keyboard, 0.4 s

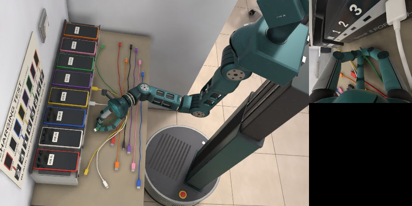R -40 1203 525, -65 53 -55, 41 85 34, 5, tips 0 -5 148, 11 6 152, -13 8 153. Base. Camera 1228, 15 87 47, 99 -17 0

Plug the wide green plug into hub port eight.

> f2 z20 thumb 0 -17 5 index 20 12 8 middle -21 12 9
